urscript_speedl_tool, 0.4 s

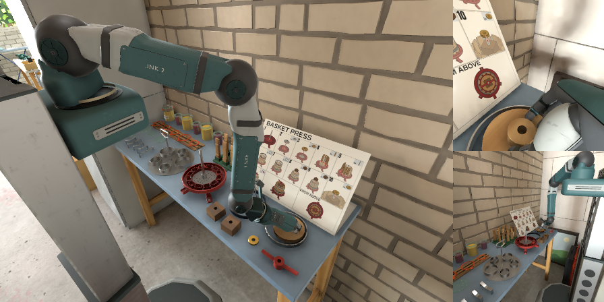R 172 682 547, 32 84 44, 81 0 -58, 28, tips 15 17 124, 15 77 126, 7 43 74. Base. Camera 1535, -4 55 84, 100 7 0

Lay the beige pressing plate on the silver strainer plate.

speedl(in_tool([0.000, -0.001, 0.003, 0.00, 0.00, 0.00]), a=5)
rq_move(207)
set_thumb([0.002, 0.013, 0.000])
set_index([0.000, -0.015, 0.000])
set_middle([0.000, 0.000, 0.000])
set_base([0.000, 0.000, 0.000])
